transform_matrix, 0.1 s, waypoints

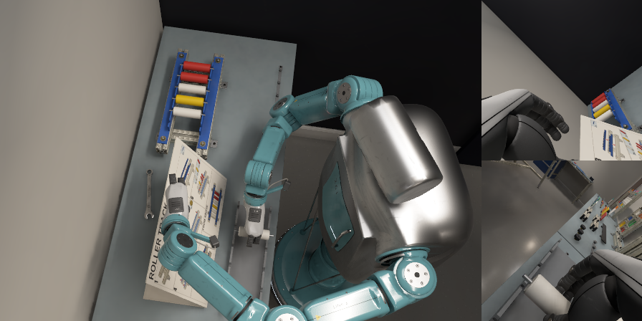R 346 -12 876, 1 1 -100, 27 96 1, 24, tips 15 28 124, 21 67 125, 5 67 126. L 549 -59 1127, 1 -42 -91, -1 91 -42, 39, tips 15 -20 124, 21 -74 125, 4 -74 125. Base. Camera 511 419 2365, -10 -41 -91, -99 14 4
right matrix: -0.964 0.267 0.009 0.346 0.267 0.964 0.008 -0.012 -0.006 0.010 -1.000 0.876; gripper: 0.024; thumb: 0.015 0.028 0.124; index: 0.021 0.067 0.125; middle: 0.005 0.067 0.126
left matrix: -1.000 -0.006 0.014 0.549 -0.012 0.907 -0.421 -0.059 -0.010 -0.421 -0.907 1.127; gripper: 0.039; thumb: 0.015 -0.020 0.124; index: 0.021 -0.074 0.125; middle: 0.004 -0.074 0.125
base: 0.000 0.000 0.000

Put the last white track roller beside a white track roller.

right matrix: -0.963 0.268 0.004 0.335 0.268 0.963 0.019 -0.043 0.002 0.020 -1.000 0.881; gripper: 0.010; thumb: 0.017 0.045 0.119; index: 0.020 0.055 0.122; middle: 0.005 0.061 0.124
left matrix: -1.000 -0.005 0.002 0.549 -0.006 0.906 -0.423 -0.060 0.000 -0.423 -0.906 1.126
base: 0.000 -0.001 0.000
